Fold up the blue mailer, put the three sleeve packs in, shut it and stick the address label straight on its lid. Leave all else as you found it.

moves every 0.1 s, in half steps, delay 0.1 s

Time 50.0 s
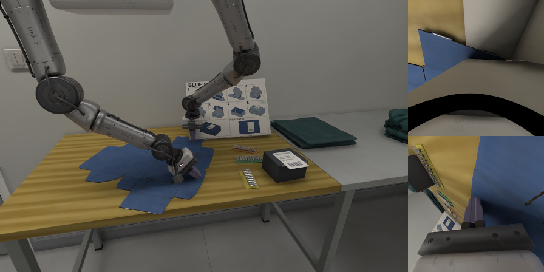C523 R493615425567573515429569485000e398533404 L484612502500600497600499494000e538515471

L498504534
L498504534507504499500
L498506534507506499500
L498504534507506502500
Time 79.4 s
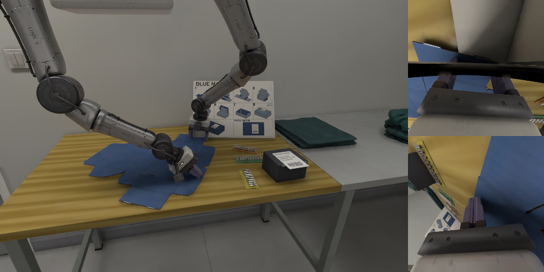C523 R494614427568571517430570486000e398532404 L490614508491599510597511479069e543514466

hold
hold
hold
hold
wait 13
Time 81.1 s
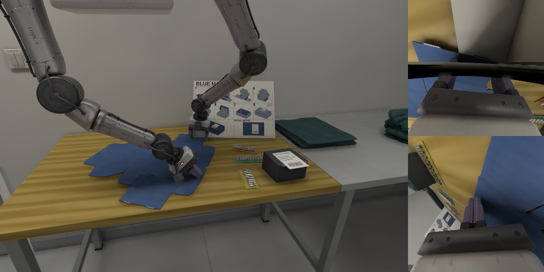C523 R494614427568571516430570486000e398532404 L490614508491599510597511479069e543514466

hold
hold
hold
hold
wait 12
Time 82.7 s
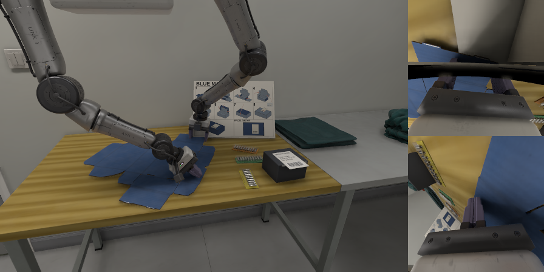C523 R494614427568571516430570486000e398532404 L490614508491599510597511479068e543514466

hold
hold
hold
hold
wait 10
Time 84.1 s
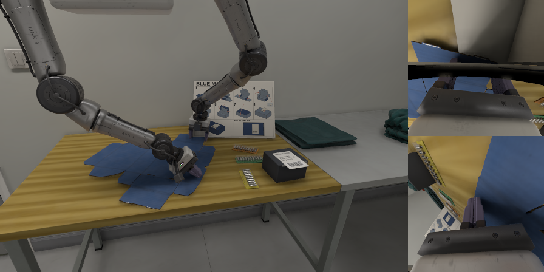C523 R494614427568571516430570486000e398532404 L490614508491599510597511480068e543514466

hold
hold
hold
hold
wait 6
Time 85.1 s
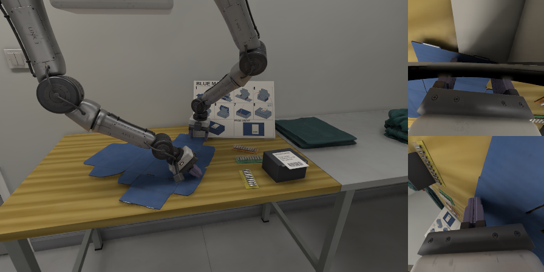C523 R494614427568571516430570486000e398532404 L490614508491599510597511479068e543514466

hold
hold
hold
hold
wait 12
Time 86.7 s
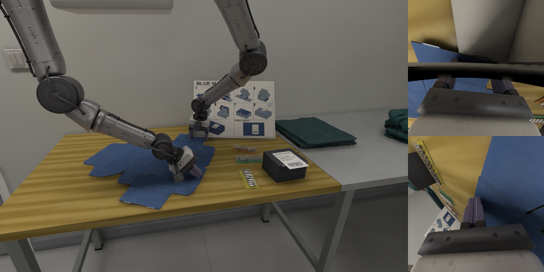C523 R494614427568571516430570486000e398532404 L490614508491599510597511479067e543514466

hold
hold
hold
hold
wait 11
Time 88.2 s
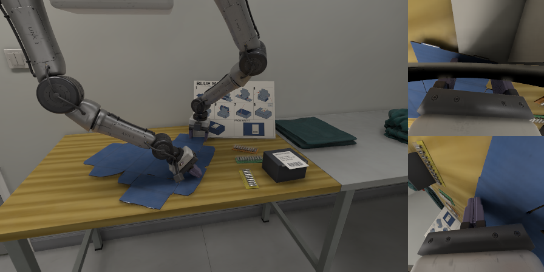C523 R494614427568571516430570486000e398532404 L490614508491599510597511479067e543514466

hold
hold
hold
hold
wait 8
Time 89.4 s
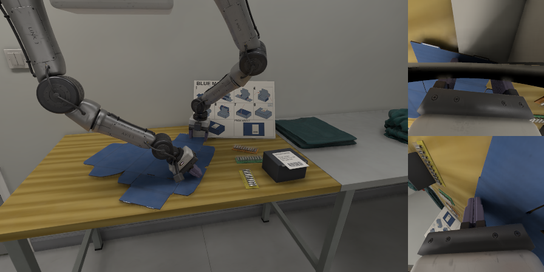C523 R494614427568571516430570486000e398532404 L490614508491599510597511480067e543514466

hold
hold
hold
hold
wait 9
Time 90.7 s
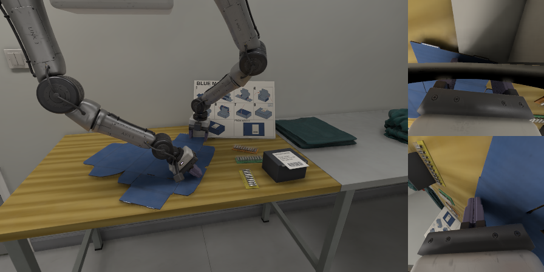C523 R494614427568571516430570486000e398532405 L490614508491599510597511480066e543514466

hold
hold
hold
hold
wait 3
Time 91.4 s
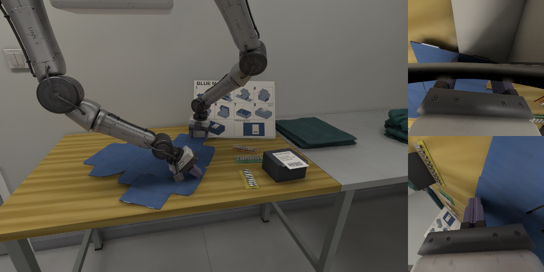C523 R494614427568571516430570486000e398532405 L490614508491599510597511480066e543514466

hold
hold
hold
hold
hold
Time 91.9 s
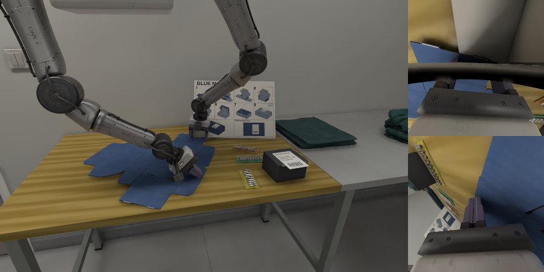C523 R494614427568571516430570486000e398532405 L490614508491599510597511480066e543514466

hold
hold
hold
hold
hold
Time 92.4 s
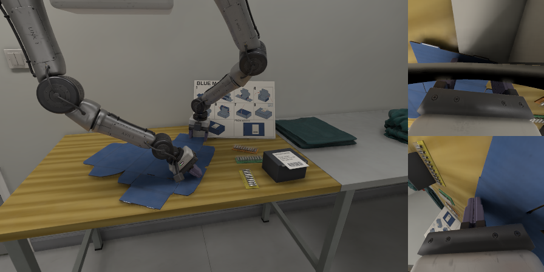C523 R494614427568571516430570486000e398532405 L490614508491599510597511480066e543514466

hold
hold
hold
hold
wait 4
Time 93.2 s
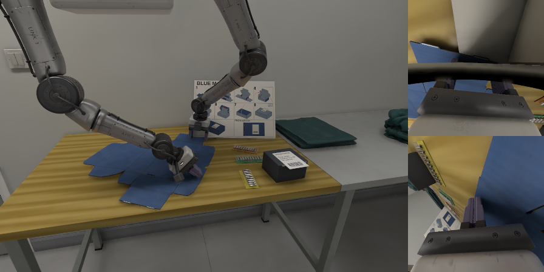C523 R494614427568571516430570486000e398532405 L490614508491599510597511480066e543514466

hold
hold
hold
hold
hold
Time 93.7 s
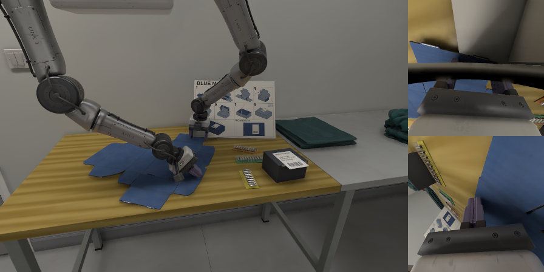C523 R494614427568571516430570486000e398532404 L490614508491599510597511480066e543514466

hold
hold
hold
hold
hold
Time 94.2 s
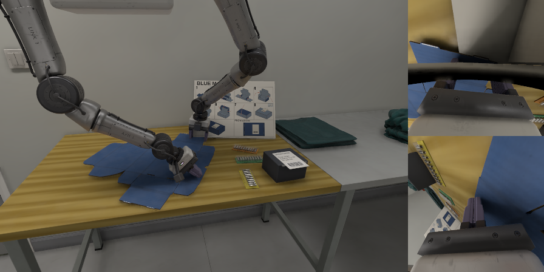C523 R494614427568571516430570486000e398532405 L490614508491599510597511480066e543514467

hold
hold
hold
hold
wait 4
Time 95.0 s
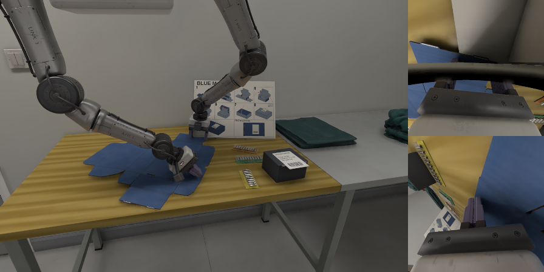C523 R494614427568571516430570486000e398532404 L490614508491599510597511480065e543514466

hold
hold
hold
hold
hold
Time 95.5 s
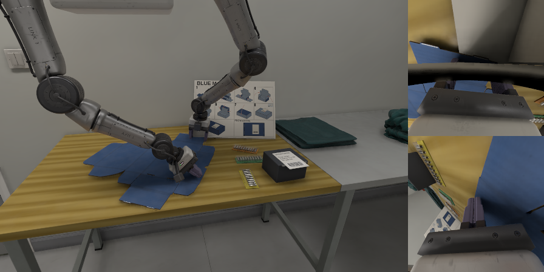C523 R494614427568571516430570486000e398532405 L490614508491599510597511480065e543514466

hold
hold
hold
hold
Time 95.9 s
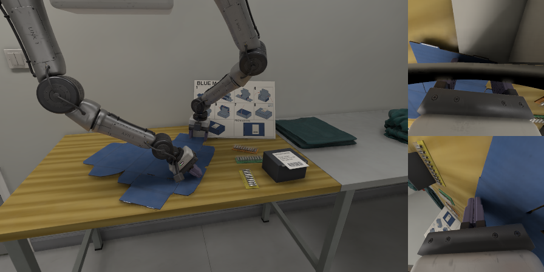C523 R494614427568571516430570486000e398532404 L490614508491599510597511480065e543514466

hold
hold
hold
hold
hold
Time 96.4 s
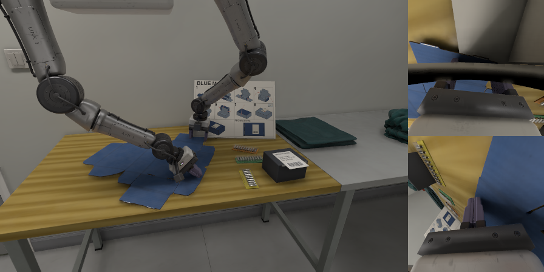C523 R494614427568571516430570486000e398532405 L490614508491599510597511480065e543514466

hold
hold
hold
hold
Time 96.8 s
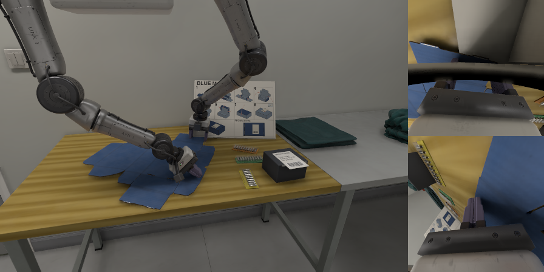C523 R494614427568571516430570486000e398532404 L490614508491599510597511479065e543514466

hold
hold
hold
hold
hold
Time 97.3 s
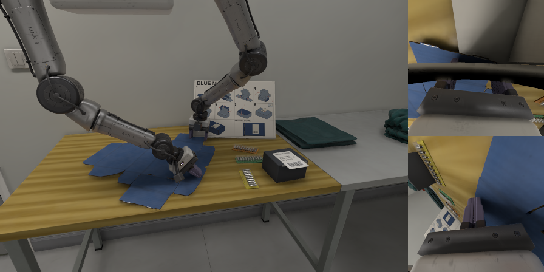C523 R494614427568571516430570486000e398532405 L490614508491599510597511480065e543514466

hold
hold
hold
hold
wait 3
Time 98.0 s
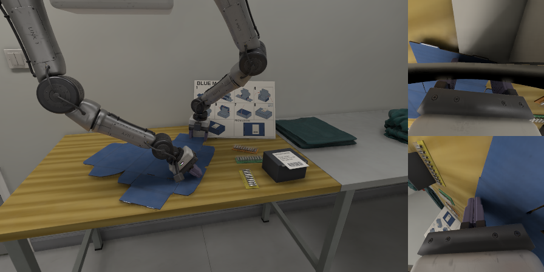C523 R494614427568571516430570486000e398532404 L490614508491599511597511480065e543514466

hold
hold
hold
hold
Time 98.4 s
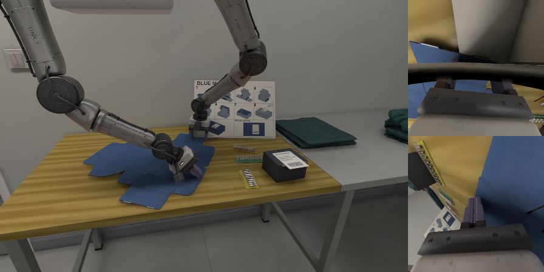C523 R494614427568571516430570486000e398532404 L490614508491599510597511480064e543514467

hold
hold
hold
hold
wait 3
